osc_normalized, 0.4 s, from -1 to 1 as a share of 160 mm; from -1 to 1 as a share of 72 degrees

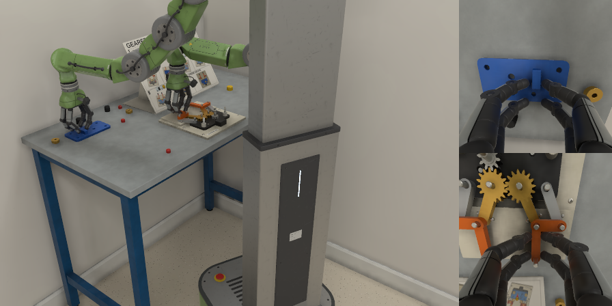R 419 157 43, 0 1 -100, -48 88 1, 13, tips 19 -13 147, 18 16 147, -18 15 147, -18 -15 146. L 478 528 25, 2 -5 -100, -43 90 -5, 19, tips 19 16 147, 18 -18 146, -18 -18 146, -18 18 147. Base. Camera -1185 741 776, 79 -39 -48, -45 -89 -1

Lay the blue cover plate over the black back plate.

[-0.002, 0.001, 0.030, 0.000, 0.000, 0.000, 0.64, 0.000, -0.045, 0.002, 0.000, 0.033, 0.002, 0.000, 0.033, 0.002, 0.000, -0.038, 0.002, -0.002, 0.001, -0.019, 0.000, 0.000, 0.000, 0.90, 0.000, -0.017, 0.001, 0.000, 0.026, 0.000, 0.000, 0.037, 0.000, 0.000, -0.007, -0.001, 0.000, 0.000, 0.000]
